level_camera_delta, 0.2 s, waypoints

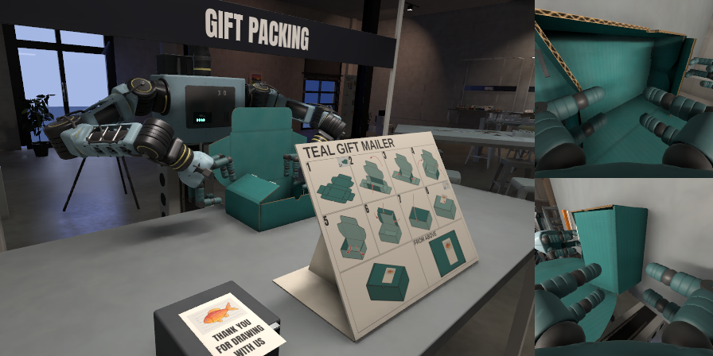R -99 250 801, 61 63 48, -50 78 -39, 47, tips 19 -32 115, 19 32 115, -19 32 115, -19 -32 115. L 84 269 940, -53 73 -42, -57 -68 -46, 39, tips 19 27 112, 19 -27 112, -19 -27 112, -19 27 111. Base. Camera 349, 1 26 97, 100 -3 0

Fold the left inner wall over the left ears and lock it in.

R529502521478500527498t500501500i500499500m500499500r500500500 L500509500497500503502t500499500i500489501m500489504r500500500 B500500500
